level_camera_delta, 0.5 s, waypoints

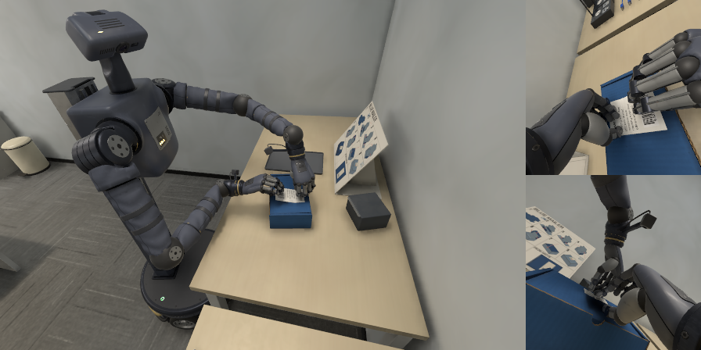R 26 613 679, 84 53 -9, 53 -85 -8, 26, tips 15 24 124, 21 65 125, 4 65 125, -13 65 122, -27 66 109. L 101 627 688, 0 98 17, -28 -17 94, 15, tips 15 -32 124, 21 -60 125, 4 -62 125, -12 -62 122, -27 -65 109. Base. Camera 721, -4 62 79, 100 6 0

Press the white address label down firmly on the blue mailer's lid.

R468497498500500500506t499497499i499503500m500504500r500504500l500504500 L499504501501500500505t500501499i500491501m500500500l500500500 B500500500
